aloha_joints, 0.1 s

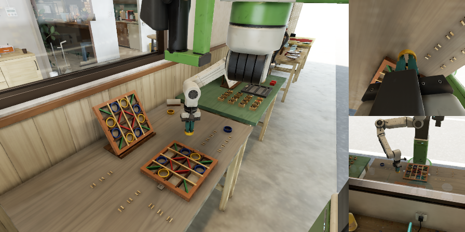R joints 81 88 -127 117 -110 59 -93, 601 -154 68, 0 0 -100, -70 -72 0, 11. Torso joints 527. Base. Camera 175 571 650, 51 -70 -51, -80 -60 2
[1.409, 1.541, -2.212, 2.040, -1.927, 1.026, -1.625, 0.12, 0.527, 0.000, 0.000, 0.000]

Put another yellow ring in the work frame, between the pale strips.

[1.307, 1.493, -2.190, 2.099, -1.986, 1.094, -1.448, 0.15, 0.527, 0.000, 0.000, 0.000]
